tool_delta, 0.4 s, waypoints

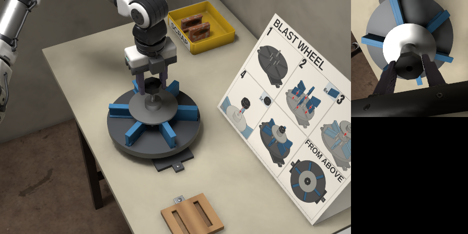R -58 875 915, 0 100 1, 91 0 41, 45. Base. Camera 1036, 0 73 68, 100 0 0

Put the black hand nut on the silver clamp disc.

R498499506500500499487
